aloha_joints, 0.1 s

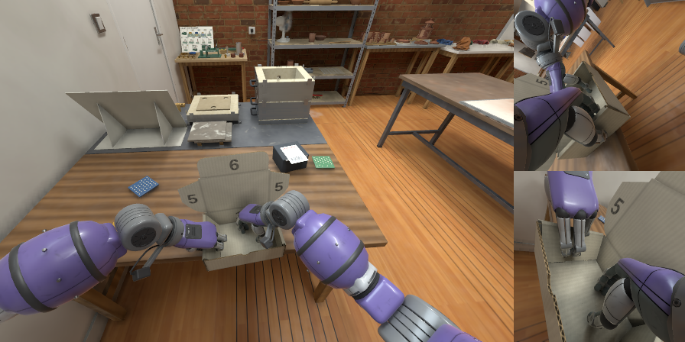R joints 50 17 -37 94 33 -66 -9, 502 -14 757, 0 0 -100, 69 72 0, 39, tips 15 19 124, 24 74 125, 6 74 125, -10 40 66. L joints 64 50 -63 109 -117 48 139, 454 118 781, 28 8 -96, -11 99 5, 26, tips 16 -39 124, 23 -81 125, 6 -79 124, -10 -42 61. Torso joints 424. Base. Head -4 42. Camera 171 -6 1313, 74 -6 -67, -8 -100 0
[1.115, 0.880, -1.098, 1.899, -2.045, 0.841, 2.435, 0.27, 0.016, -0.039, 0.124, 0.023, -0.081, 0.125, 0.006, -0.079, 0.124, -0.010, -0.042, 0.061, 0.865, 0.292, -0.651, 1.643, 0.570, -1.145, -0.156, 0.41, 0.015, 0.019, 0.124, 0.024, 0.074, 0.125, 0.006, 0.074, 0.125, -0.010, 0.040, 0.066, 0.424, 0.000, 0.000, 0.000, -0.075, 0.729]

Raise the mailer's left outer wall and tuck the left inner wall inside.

[1.117, 0.878, -1.096, 1.896, -2.044, 0.843, 2.432, 0.12, 0.016, -0.045, 0.122, 0.023, -0.079, 0.125, 0.006, -0.078, 0.124, -0.010, -0.042, 0.061, 0.857, 0.292, -0.654, 1.628, 0.569, -1.128, -0.165, 0.39, 0.015, 0.021, 0.125, 0.024, 0.075, 0.125, 0.006, 0.074, 0.125, -0.010, 0.040, 0.065, 0.423, 0.000, 0.000, 0.000, -0.075, 0.729]
